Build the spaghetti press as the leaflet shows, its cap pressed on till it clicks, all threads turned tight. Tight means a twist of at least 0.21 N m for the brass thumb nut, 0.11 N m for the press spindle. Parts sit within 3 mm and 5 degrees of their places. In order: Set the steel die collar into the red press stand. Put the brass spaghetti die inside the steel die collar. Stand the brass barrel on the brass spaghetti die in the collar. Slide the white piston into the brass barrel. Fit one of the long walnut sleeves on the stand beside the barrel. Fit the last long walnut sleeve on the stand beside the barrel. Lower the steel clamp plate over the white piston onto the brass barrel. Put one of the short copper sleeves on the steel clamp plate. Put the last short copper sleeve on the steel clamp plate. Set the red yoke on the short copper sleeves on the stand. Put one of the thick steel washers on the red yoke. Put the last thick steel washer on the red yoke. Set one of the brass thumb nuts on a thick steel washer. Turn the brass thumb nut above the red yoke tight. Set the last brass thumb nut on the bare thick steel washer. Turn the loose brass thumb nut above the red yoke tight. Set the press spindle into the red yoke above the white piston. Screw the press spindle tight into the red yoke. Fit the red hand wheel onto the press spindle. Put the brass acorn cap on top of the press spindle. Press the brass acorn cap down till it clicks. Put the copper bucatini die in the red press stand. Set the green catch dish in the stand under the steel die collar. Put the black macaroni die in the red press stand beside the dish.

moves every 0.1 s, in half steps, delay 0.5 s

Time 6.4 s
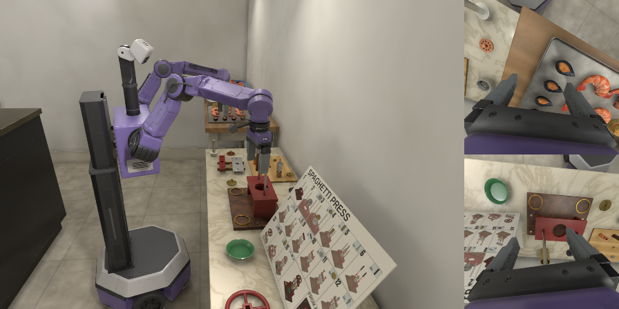C524 R522613474500600500465500594094e452556520 L487625672500600500465500594094e407557649

hold
R500496500 L500496500
R500486500e500488500 L500488500e500488500
R500472500e500472500 L500474500e500472500
R500456500e500454500 L500456500e500456500
R498442499e498446499 L497442501e500446500
R498432499e497442498 L499432502e498442499
R500434500e498442499 L500434500e498442499
R500434500e498442499 L500434500e500442500
R500442500e500442500 L500442500e500442500
R500440500e500442500 L500440500e500442500
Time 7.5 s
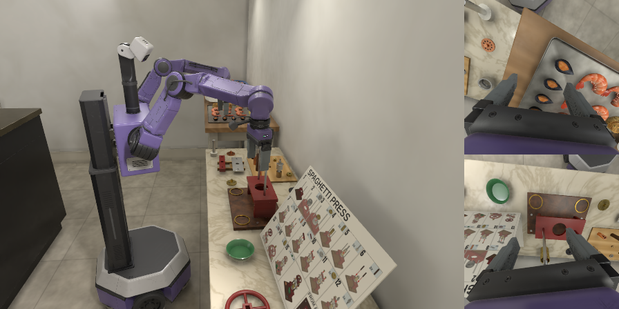C524 R522608474500600500465500594094e452550520 L487621672500600500465500594094e407551649

R500444500e500442500 L500444500e500442500
R499444502e500442500 L500444500e500442500
R500442500e500442500 L500442500e500442500
R500442500e500442500 L500442500e500442500
R500442500e500442500 L500442500e500442500
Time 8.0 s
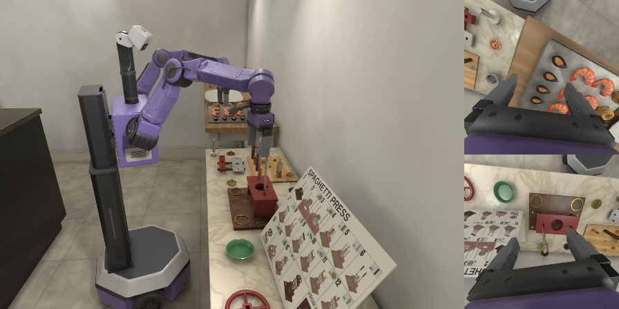C524 R522595474500600500465500594094e452539520 L487608672500600500465500594094e407540649

R500442500e500442500 L500442500e500442500
R500442500e500442500 L500442500e500442500
R500444500e499442502 L500444500e500442500
R500452500e502444504 L500452500e502442501
R499466502e502454504 L500466500e502454501
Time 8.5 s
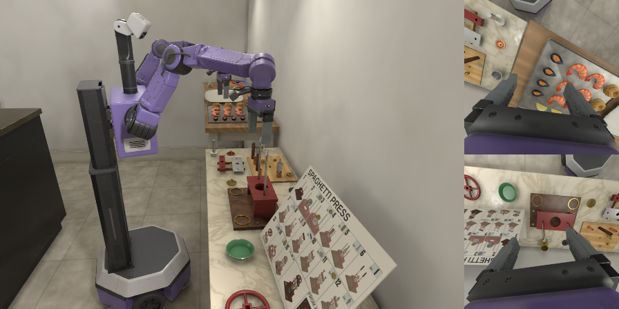C524 R522584474500600500465500594094e452527520 L487596672500600500465500594094e407528649

hold
hold
R500498500
hold
hold
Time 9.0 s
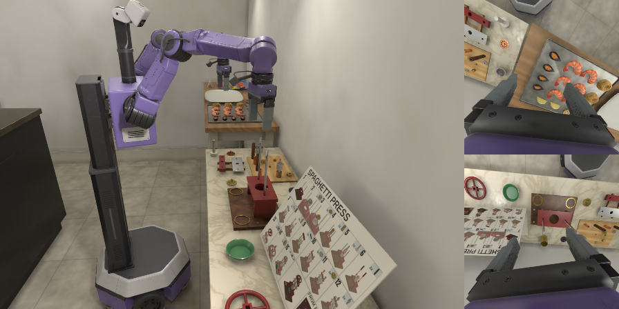C524 R522573474500600500465500594094e452516520 L487585672500600500465500594094e407517649

hold
B500500498
B500500492
B500500484
B500500476
R498500496 B500500469
R498500496 B500500461
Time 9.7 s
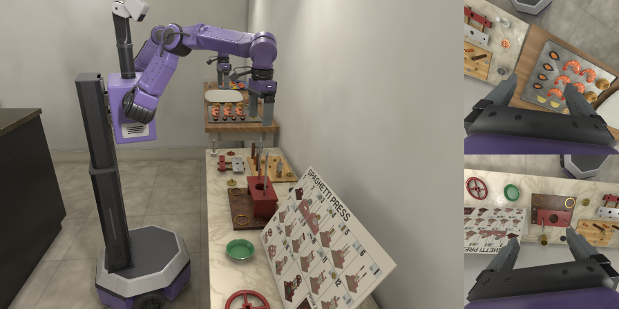C524 R522572474500600500465500594094e452515520 L487584672500600500465500594094e407516650

L499500497 B500500454
B500500448
R499500497 B500500442
L501498498 B500500436
L501498498 B500500430
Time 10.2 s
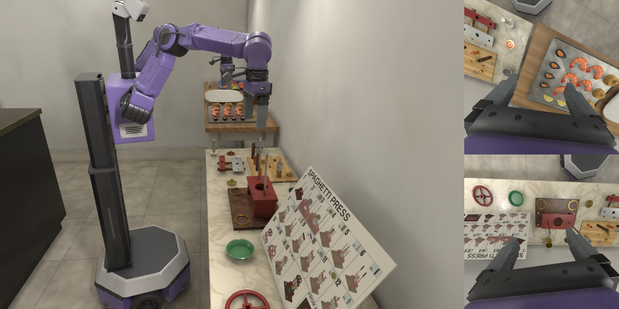C524 R515572464500600500471500596094e447515514 L494584664500600500471500596094e414516646

R497500498 B500500425
B500500421
B500500417
R498498499 L498498499 B500500414
B500500411
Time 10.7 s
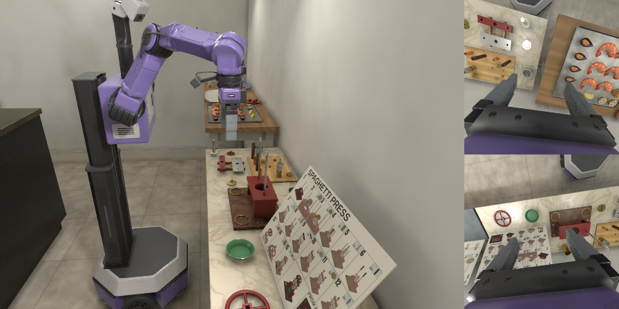C524 R491572438500600500491500600094e434515500 L510584639500600500491500600094e429516637

B500500410
B500500408
L500500500 B500500408
B500500407
B500500409
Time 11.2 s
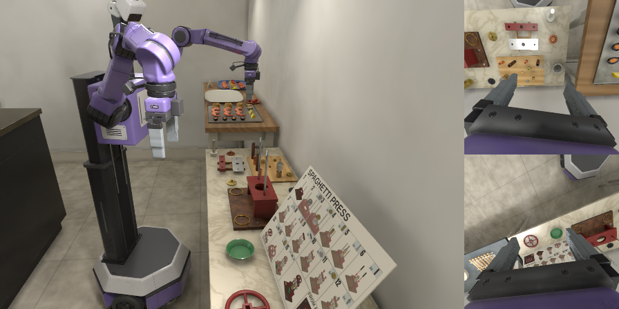C524 R444572409500600500522500598094e411515486 L525584594500600500522500598094e445516618

B500500410
B500500412
B500500414
B500500418
B500500422
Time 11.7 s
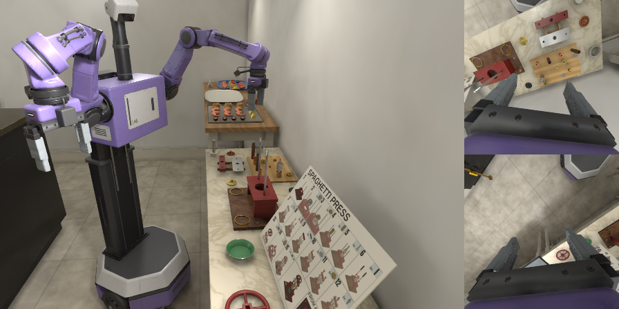C524 R396572395500600500549500587094e383515479 L525584550500600500549500587094e457516594

B500500427
B500500432
L501500503 B500500438
R502498501 B500500443
B500500450
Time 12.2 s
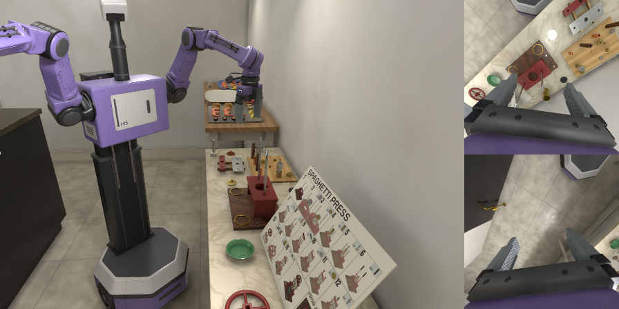C524 R344572397500600500572500569094e356515480 L512584507500600500572500569094e460516569

B500500457
R504500500 B500500464
L503500502 B500500471
B500500479
B500500487
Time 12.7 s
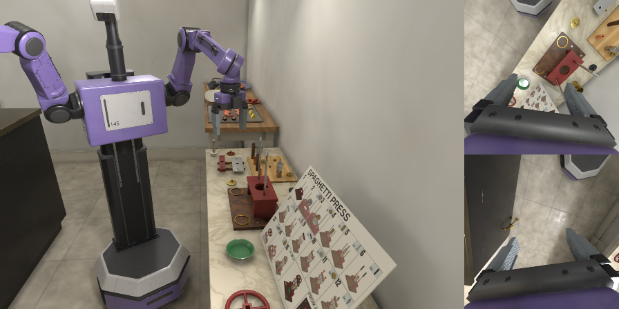C524 R303572409500600500586500550094e338515486 L493584476500600500586500550094e458516551

R503498499 L502500504
B505500498
B515500500
B527500501
B538500501
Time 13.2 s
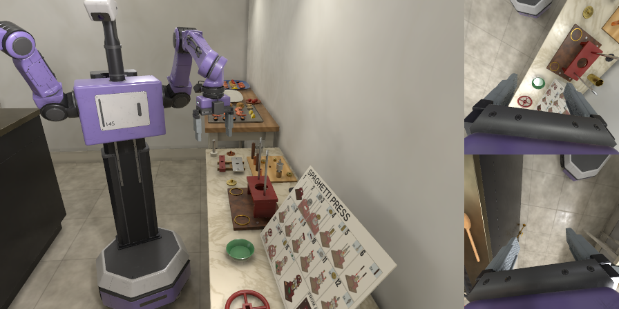C524 R289572416500600500591500542094e330515490 L484584466500600500591500542094e456516543

B548500501
B557500501
B564500501
B569500501
B572500501
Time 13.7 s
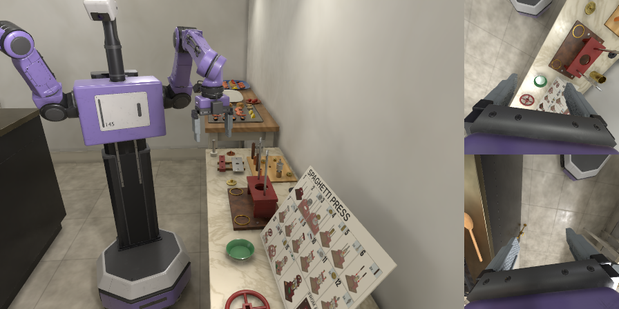C524 R291571411500600499591500542094e334515482 L487584460500600499591500542094e459516536

B574500502
L501500498 B574500502
B571500501
B566500501
B560500501
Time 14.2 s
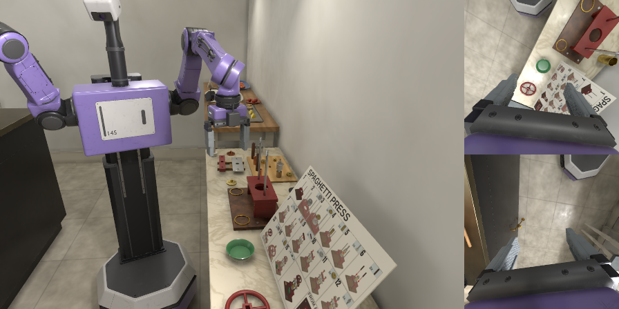C524 R306572380500600500591500542094e347515453 L501584429500600500591500542094e473516507

B553500501
B543500501
B533500500
B521500500
B510500500
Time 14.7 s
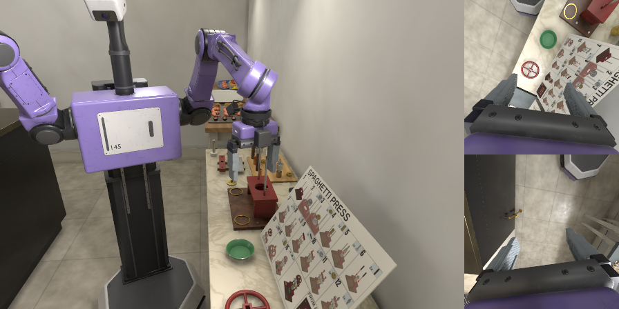C524 R322572347500600500591500542094e362515421 L517584398500600500591500542094e487516476

B502500504
B500500510
B500500520
R504500498 B500500529
R508502495 L506504499 B500500538
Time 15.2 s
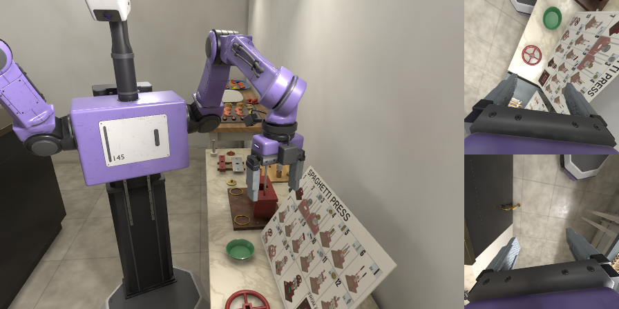C524 R328572333500600500590500543094e368515408 L523585384500600500590500543094e494516463

B500500546
R503498502 B500500554
B500500561
B500500567
R503500499 L502500501 B500500572
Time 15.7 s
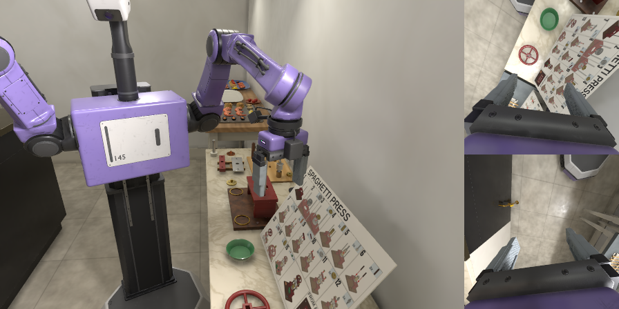C524 R340572328500600500587500549094e374515405 L530584393500600500587500549094e495516469

R503500499 B500500578
L502500504 B500500582
R502498501 B500500586
B500500588
B500500590
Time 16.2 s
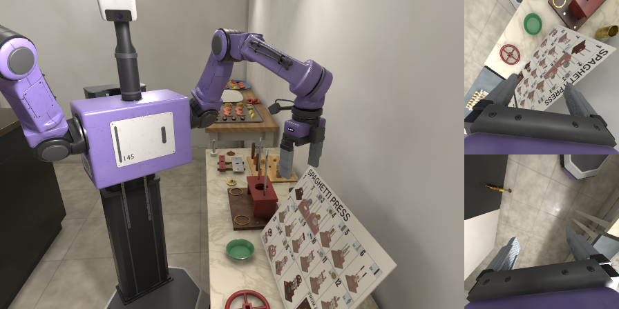C524 R376572317500600500575500566094e393515399 L548584421500600500575500566094e498516487

B500500591
B500500591
B500500590
B500500588
B500500585
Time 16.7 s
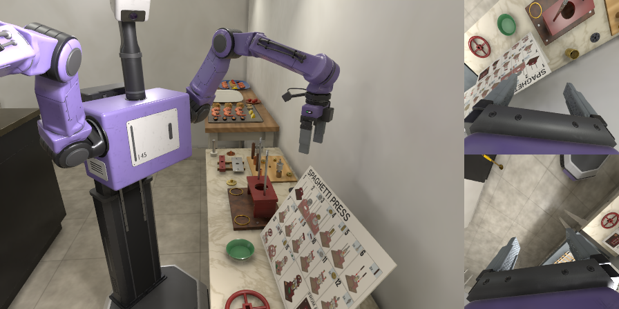C524 R428572313500600500552500585094e421515397 L562584464500600500552500585094e495516512

B500500581
L498498499 B500500577
B500500571
B500500565
R498500499 B500500558
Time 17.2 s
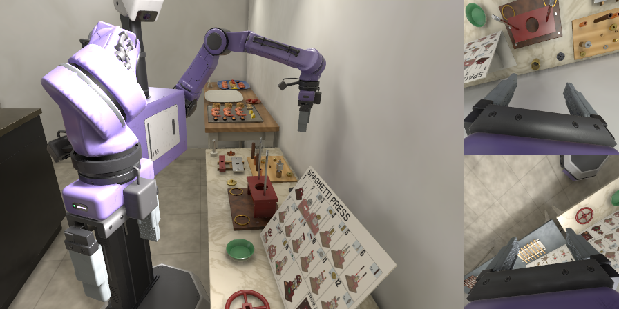C524 R476572325500600500526500596094e448515404 L563584506500600500526500596094e484516536

R497500498 B500500551
L499500497 B500500543
B500500535
B500500527
B500500518
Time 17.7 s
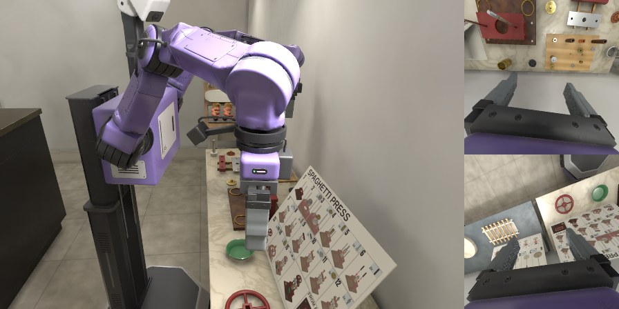C524 R515572346500600500502500600094e467515415 L554584543500600500502500600094e470516552

R498500496 L502500497
hold
hold
hold
hold
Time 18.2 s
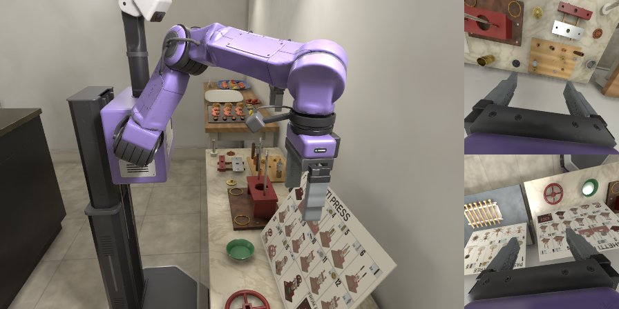C524 R533572361500600500488500599094e475515422 L546584561500600500488500599094e463516558

hold
hold
L496506502
L485522509501502506500e500502519
L468550520500504512500e500506542
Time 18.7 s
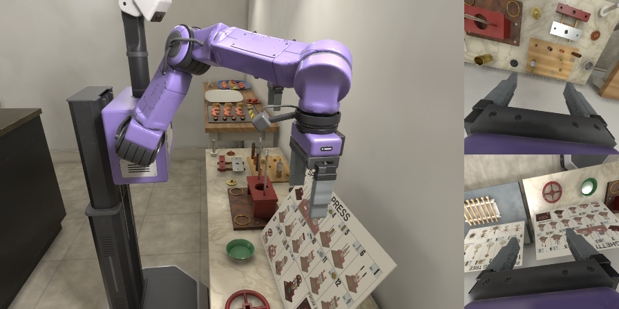C524 R533572360500600500488500599094e476515422 L546584561500600500488500599094e463516558

L447580528500508519500e499512570
L426606532501514522500e496518594
L411620525501524522500e490528614
L405622512499532516500e483538629
L407612494497540508500e476550633
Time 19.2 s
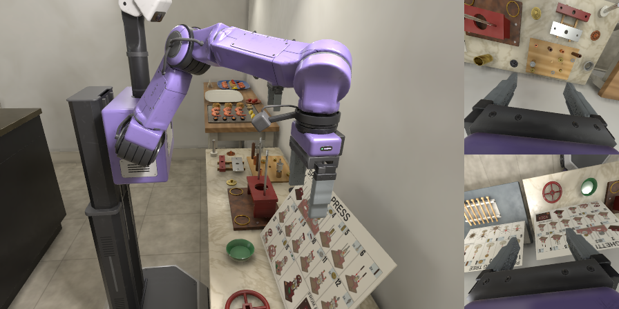C524 R533572360500600500488500599094e476515422 L545586562499600500488499599094e463516560

L418592480497544498500e470558630
L435570469496544488500e465562620
L453548466494540480500e464560603
L469530466493534477500e465554582
L480516471494524480500e473542559
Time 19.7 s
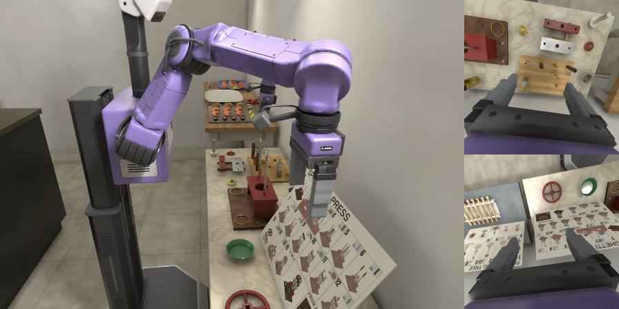C524 R533572360500600500488500599094e476515422 L528609566485599502504499600094e461522582

L490506482497516486500e482528536
Le491514518
L499500497
hold
hold
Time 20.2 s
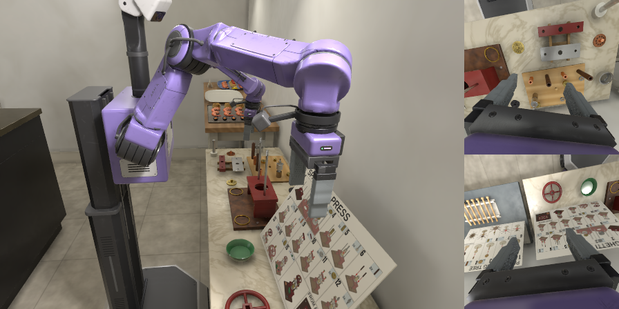C524 R533572360500600500488500599094e476515422 L518620560497600501530500595094e454533601

hold
hold
R504502505500498500500
R515508514503494499500
R529516525503490499500e503502495
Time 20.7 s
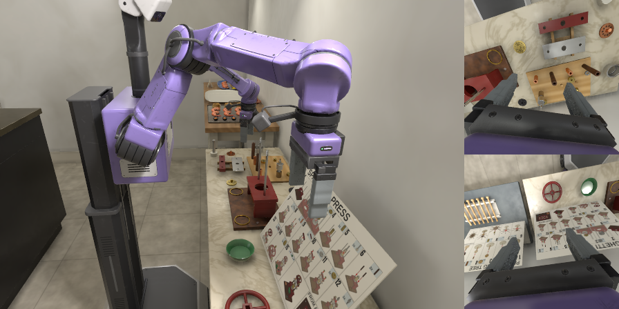C524 R533572360500600500488500599094e476515422 L518620559500600500533500594094e453534603

R544524539506484499500e504504490
R558530555507480497500e503504488
R569534574509474494500e503506488
R581534593510470492500e504506486
R590532613512466489500e504506486
R596526633514462485500e506506483
R598520653516458482500e504506482
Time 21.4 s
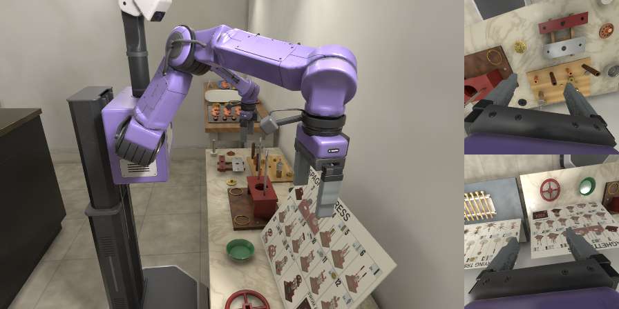C524 R539575366500600502481498598094e476515421 L518620559500600500533500594094e453534603

R593510669517456480500e504508479
R576504677517456485500e503508476
R544506671510460495500e504510472
R507514651500464507500e504512467
R481516625487470513500e503514462
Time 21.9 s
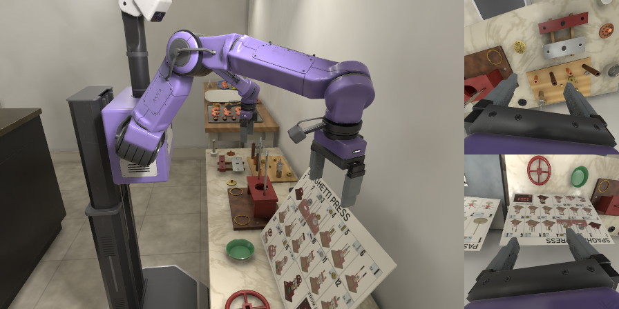C524 R556581388506599511458493591094e478517418 L518620559500600500533500594094e453534603

R471506602476474511500e501516456
R476484584468478501500e500516455
R487458570467482489500e500516455
R500434561465486476500e497516456
R501416550471494468500e495520452
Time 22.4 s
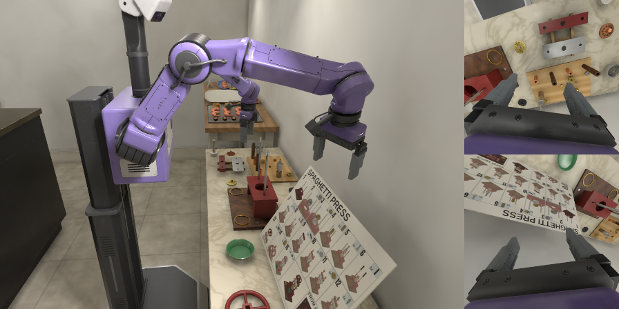C524 R563584421502599515434490575094e479519413 L518620559500600500533500594094e453534603

R487414536481504469500e493526439
R451434514496518483500e486538420
R415462492508528503500e483550407
R391488474514530518500e479560402
R387502462516528524500e477562408
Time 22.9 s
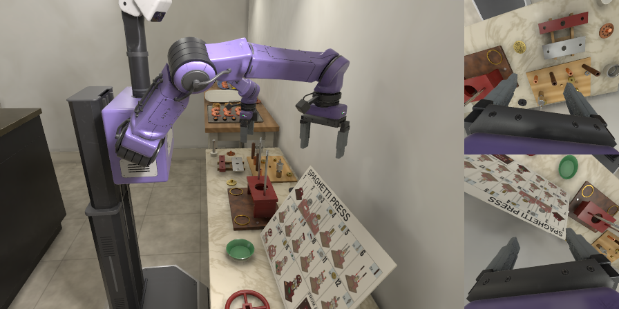C524 R561576434510599495427510568094e478522404 L518620559500600500533500594094e453534603

R395506460513524525500e475562419
R411504461509520520500e477556431
R425502465507516516500e480550445
R442500468503514511500e482540458
R457502475502510508500e486530470
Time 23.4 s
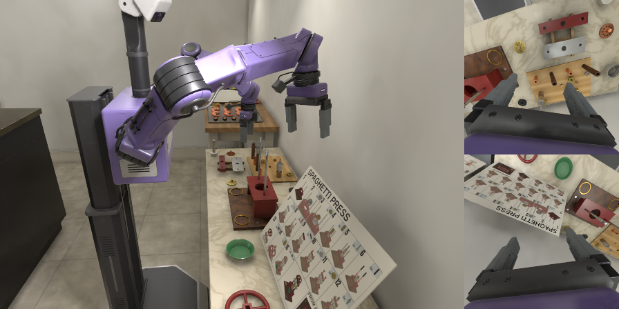C524 R545568432509600497440508580094e475531387 L518620559500600500533500594094e453534603

R473502483e490520482
R485502490
hold
hold
hold
